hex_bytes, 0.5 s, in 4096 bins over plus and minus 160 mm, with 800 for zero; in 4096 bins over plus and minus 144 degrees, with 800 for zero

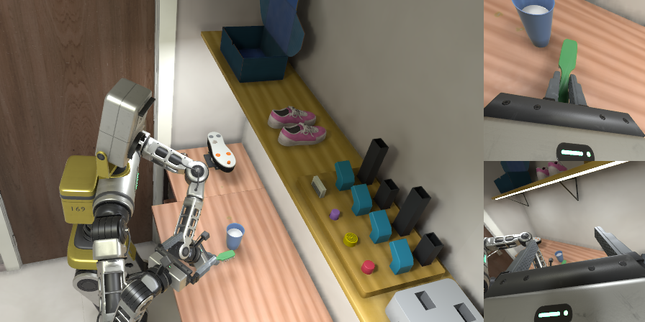R 12 1015 760, 62 7 78, 79 -2 -62, 110. L 95 1471 1058, 65 67 35, 47 0 -88, 17. Base. Camera 2315, 9 66 74, 99 -14 0

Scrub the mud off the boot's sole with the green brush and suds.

8008008008008008000006197FF9AF7F580380AFFF800800800
